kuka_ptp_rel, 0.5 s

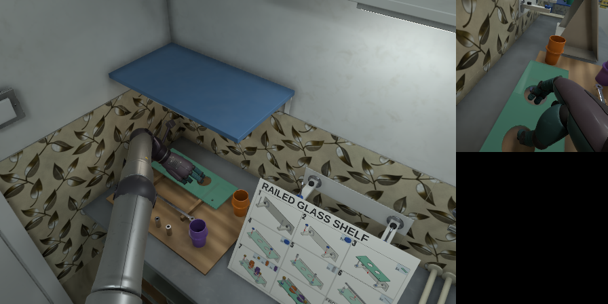R joints -38 86 23 23 -67 90 157, 671 344 900, 48 -2 -88, -5 -100 0, 56, tips 15 12 124, 23 82 126, 6 82 125, -10 40 66, -22 39 59. Torso joints 741. Base. Camera 24 -288 1834, 59 44 -68, 60 -80 0

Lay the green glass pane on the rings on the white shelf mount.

PTP_REL {A1 -0.08, A2 0.27, A3 -0.09, A4 -0.24, A5 0.06, A6 -0.07, A7 0.01}
GRIP(47.1)
SET_thumb({thumb_x -0.1, thumb_y 5.3, thumb_z 0.0})
SET_index({index_x 0.0, index_y -4.0, index_z 0.0})
SET_middle({middle_x 0.0, middle_y -5.1, middle_z 0.0})
